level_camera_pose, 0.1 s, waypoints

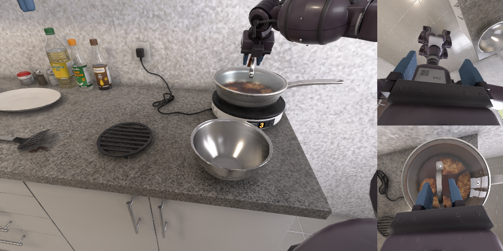R 228 217 721, 7 87 49, 99 0 -14, 36. L -196 7 188, 0 100 0, 80 0 60, 94. Camera 1342, 0 58 82, 100 0 0
R557554430507587549599500486036 L451502297500600500580500560094

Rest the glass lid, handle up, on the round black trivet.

R557554430507587548599500486002
